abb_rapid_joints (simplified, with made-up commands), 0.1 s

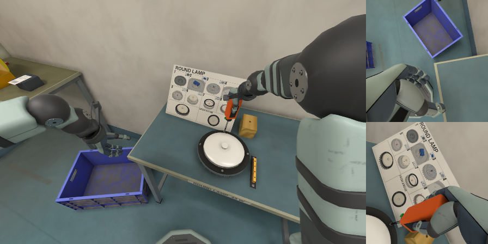R joints 151 -11 -20 103 -21 -11 8, 572 -238 1064, 2 0 -100, 100 -5 2, 35, tips 9 14 104, 18 61 105, 4 63 105, -10 64 102. L joints 130 53 60 118 69 -18 80, 457 204 1001, 28 -71 -65, 10 -65 76, 56, tips 13 -5 104, 17 -74 105, 3 -74 105, -11 -74 102. Torso joints 722. Base. Camera 132 -3 1455, 68 -5 -73, -7 -100 0
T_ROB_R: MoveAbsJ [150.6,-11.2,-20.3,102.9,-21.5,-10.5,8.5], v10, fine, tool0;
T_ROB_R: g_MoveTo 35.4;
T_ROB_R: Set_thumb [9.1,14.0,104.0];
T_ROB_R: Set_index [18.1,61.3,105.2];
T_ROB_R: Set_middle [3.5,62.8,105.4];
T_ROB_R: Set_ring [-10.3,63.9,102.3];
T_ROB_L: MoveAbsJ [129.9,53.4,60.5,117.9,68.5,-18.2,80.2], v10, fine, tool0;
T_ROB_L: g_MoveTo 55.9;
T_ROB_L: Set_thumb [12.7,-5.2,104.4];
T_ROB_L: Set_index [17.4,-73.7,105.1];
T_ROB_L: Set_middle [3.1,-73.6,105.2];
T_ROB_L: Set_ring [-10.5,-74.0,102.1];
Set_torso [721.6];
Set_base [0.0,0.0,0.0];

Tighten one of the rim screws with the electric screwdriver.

T_ROB_R: MoveAbsJ [150.6,-11.0,-20.4,102.6,-21.5,-10.8,8.4], v40, fine, tool0;
T_ROB_R: g_MoveTo 20.3;
T_ROB_R: Set_thumb [14.3,58.3,84.2];
T_ROB_R: Set_index [16.8,36.3,96.2];
T_ROB_R: Set_middle [3.4,47.6,100.4];
T_ROB_R: Set_ring [-9.5,55.0,100.3];
T_ROB_L: MoveAbsJ [129.9,53.2,60.5,117.8,68.5,-18.2,80.3], v10, fine, tool0;
T_ROB_L: g_MoveTo 55.6;
T_ROB_L: Set_thumb [12.8,-5.1,104.4];
T_ROB_L: Set_index [18.3,-74.3,105.1];
T_ROB_L: Set_middle [3.0,-73.4,105.3];
T_ROB_L: Set_ring [-10.4,-73.7,102.1];
